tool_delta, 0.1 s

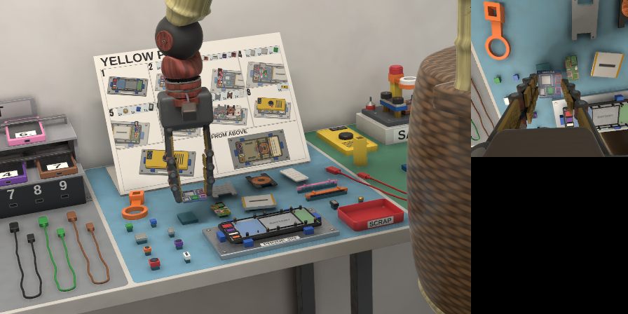R -115 516 1330, -1 100 1, 98 0 20, 43. Base. Camera 1386, -2 33 94, 100 7 0

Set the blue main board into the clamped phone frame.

R471521498500500496497 B500500500
